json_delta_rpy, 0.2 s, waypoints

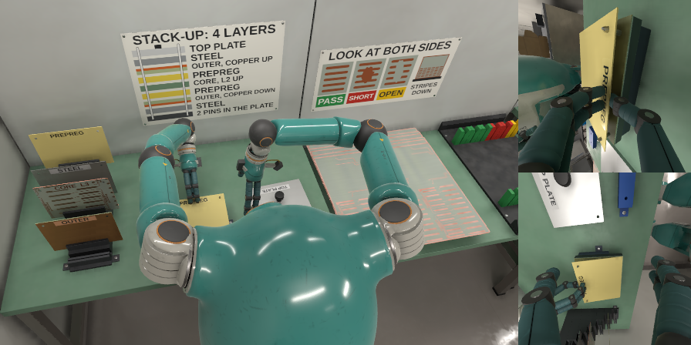R 342 50 185, -1 18 -98, -100 -8 -1, 126, tips 0 -75 146, 12 74 147, -12 74 147. L 419 211 73, -81 -7 -58, 58 5 -82, 0, tips 0 9 146, 12 -7 146, -12 -7 146. Base. Camera -394 135 1115, 65 -11 -75, -13 -99 3

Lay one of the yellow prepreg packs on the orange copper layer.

{"right": {"position": {"x": -0.3, "y": 0.0, "z": -0.2}, "index": {"index_x": 0.0, "index_y": -0.1, "index_z": 0.0}, "middle": {"middle_x": 0.0, "middle_y": -0.1, "middle_z": 0.0}}, "left": {"position": {"x": 1.2, "y": -0.4, "z": 1.7}, "rotation": {"roll": 0.0, "pitch": -0.3, "yaw": 0.0}, "grip": 0.02, "thumb": {"thumb_x": 0.0, "thumb_y": 1.6, "thumb_z": 0.0}, "index": {"index_x": 0.0, "index_y": -2.5, "index_z": 0.0}, "middle": {"middle_x": 0.0, "middle_y": -2.5, "middle_z": 0.0}}}
